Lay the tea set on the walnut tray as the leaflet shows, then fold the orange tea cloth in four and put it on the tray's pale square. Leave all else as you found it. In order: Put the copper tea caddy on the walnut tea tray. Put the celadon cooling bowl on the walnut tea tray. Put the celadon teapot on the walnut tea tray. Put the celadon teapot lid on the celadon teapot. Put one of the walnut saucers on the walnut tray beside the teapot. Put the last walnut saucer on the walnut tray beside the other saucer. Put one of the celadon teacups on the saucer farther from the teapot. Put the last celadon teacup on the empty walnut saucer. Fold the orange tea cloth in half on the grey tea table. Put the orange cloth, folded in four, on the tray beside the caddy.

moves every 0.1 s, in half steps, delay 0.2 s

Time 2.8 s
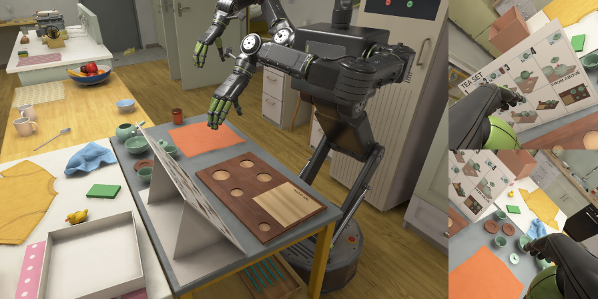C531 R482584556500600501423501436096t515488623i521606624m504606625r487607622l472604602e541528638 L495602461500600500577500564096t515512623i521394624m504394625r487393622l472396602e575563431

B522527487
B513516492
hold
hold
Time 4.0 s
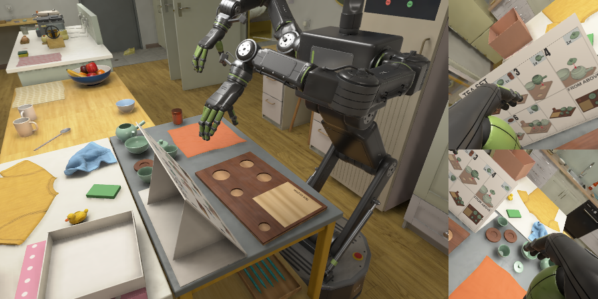C531 R483584544501600501420501440096t515488623i521606624m504606625r487607622l472604602e548529619 L491602448500600500580500560096t515512623i521394624m504394625r487393622l472396602e568563412

Rt500495498i500507497m500503498r500501499
Rt499487494i500515492m500511494r500507496l500503498 L504498496
Rt498481488i500518488m500515490r500512493l499509493
Rt499481487i500519485m500520486r500519487l498517486
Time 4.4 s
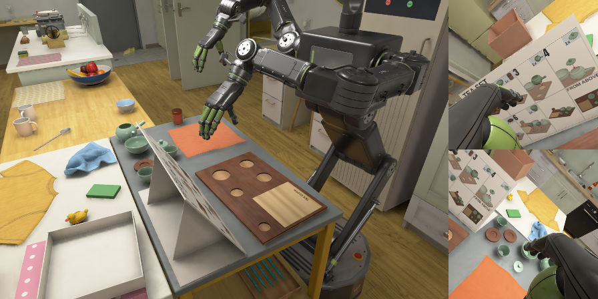C531 R483584544501600500420501440096t515486622i521608623m504608624r487607621l472604602e548529619 L491602449500600499580500560096t515512623i521394624m504394625r487393622l472396602e568563412

Rt500488489m500514489r500514490l498518483
Rt501494493m500509493l498513487
Rt501498497m500503497r500506495
Ri500501499l499503496
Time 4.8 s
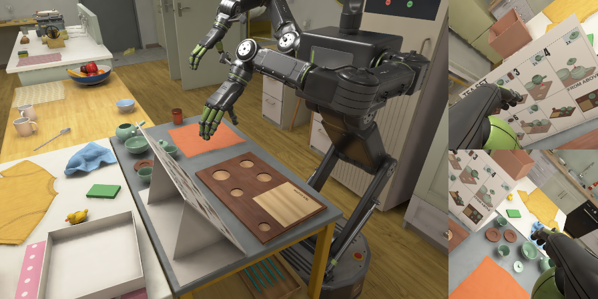C531 R483584544501600500420501440096t514465608i521628608m504629610r487626609l470621589e548529619 L491602448500600499580500560096t515512623i521394624m504394625r487393622l472396602e568563412

R500502502t500506505i500490508m500490508r500489508l502490510 L510498495
R489512513500502500500t500512510i500488510m500488510l502489511 L525498484
R476526526500506500500i500488509m500488509r500487509l502488511 L542498472
R463538539500508500500t500509506i500487508m500487508r500488508l500489508 L555498461
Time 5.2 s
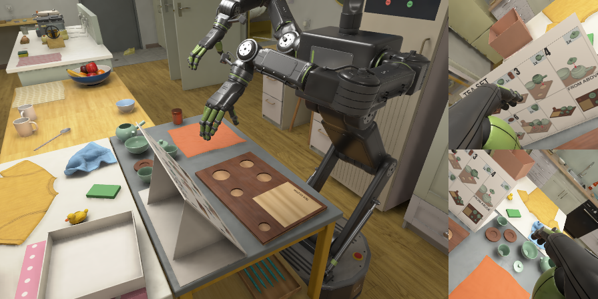C531 R482585545501600500420501440096t515467609i521625611m504626613r487624611l471618591e548529619 L492602448500600499580500560096t515512623i521394624m504394625r487393622l472396602e569563411

R454550548500510500500t500506503i500488507m500488507r500489506l500485509 L564498452
R447556555500510502500t500504502i500489506m500488506r500489505 L570498450
R445560559500512502500t500504502i500490504m500489503r500488502l500495502 L570498452
R445560559500512502500t500505503i500490503m500489501r500488501l500497501 L570498452
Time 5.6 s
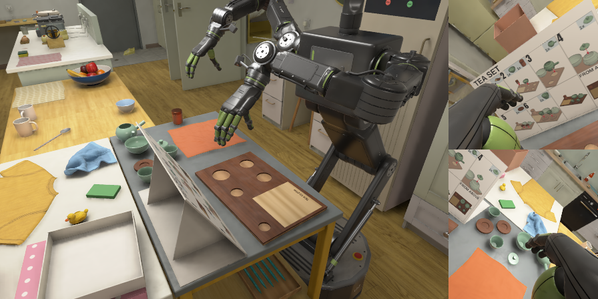C531 R473595554502600500416501446096t515478617i521609622m504610623r487608620l472599605e546532620 L504602439500600499580501560096t515512623i521394624m504394625r487393622l472396602e578564402

R445560559502512500500t500508504i500492501m500488500r500489500 L570498452
R443560559502510500500t500507504i500493501m500495500r500496500 L570498450
R443560559500510502500t500511503i500495500m500495500r500497500 L568498450
R443560559500512502500t500510502i500495500 L568498450
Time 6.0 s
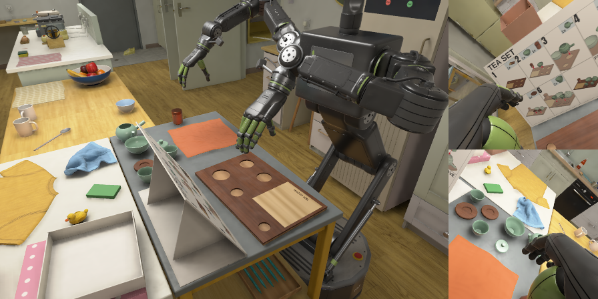C531 R460608567502600500412502453096t515485622i521597625m504595625r487594622l473591609e540536621 L519602428500600499580501560096t515512623i521394624m504394625r487393622l472396602e594565393

R443560559500512500500t500509501i500497500 L570498450
R445560559500512500500t500507500 L570498452
R445560557500512502500t500503500i500499500m500499500 L568498452
R445562557502512502500t501511501i500494500m500496500 L568498450
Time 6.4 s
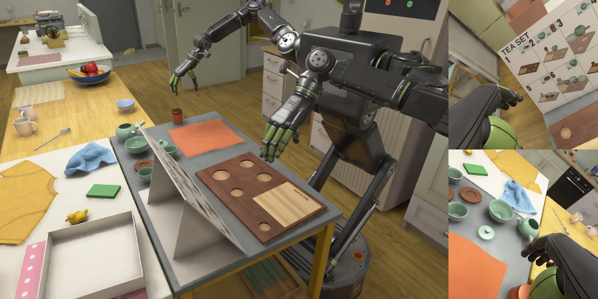C531 R446624581502600499408502461079t515498624i521592625m504592625r488593622l473590609e530546622 L535602416500600499580500560096t515512623i521394624m504394625r487393622l472396602e617566386

R447562555502512502500t500502500i501500500m500500501 L570498450
R454562548500510502500i500502500m500501500 L570498450500500500500
R467556535500506502500 L568498450
R482544520 L568498450
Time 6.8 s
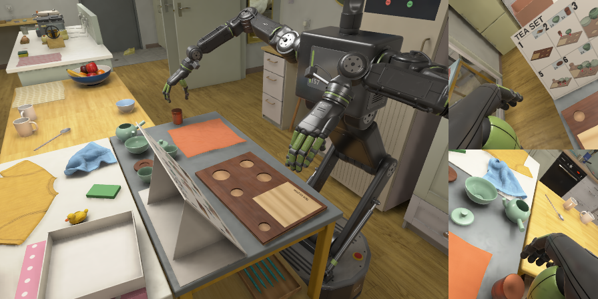C531 R435637592502600500405501468071t515504625i521590626m504591626r488593622l473590609e524554621 L548602407500600499580500560096t515512623i521394624m504394625r487393622l472396602e632567386

R493528509502502500500 L570498450
R498510502 L568498452
L562498454
R502498498500500502500 L547500464
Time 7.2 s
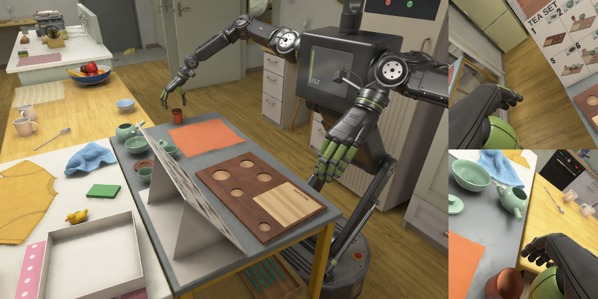C531 R432646596502600500404502470076t515502624i521592625m504592625r488593622l473590609e519561619 L562602396500600499580500560096t515512623i521394624m504394625r487393622l472396602e653569390

L530500477
L515498489
hold
hold
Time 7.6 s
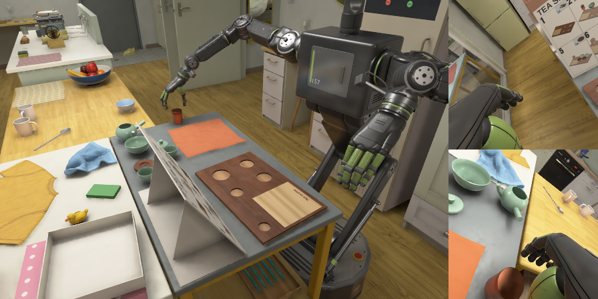C531 R432646596501600500404501470076t515502624i521592625m504592625r488593622l473590609e518562619 L571602390501600499580500560096t515512623i521394624m504394625r487393622l472396602e665569395

hold
hold
R502496500 L502500498
R502494498
hold
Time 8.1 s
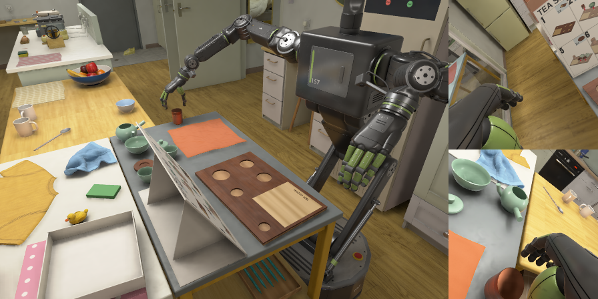C531 R432646596501600500404501470076t515502624i521592625m504592625r488593622l473590609e518561619 L571602390501600499580500560096t515512623i521394624m504394625r487393622l472396602e665569395

L502498498
hold
hold
R502512500
R504528498 L502500500500500502500
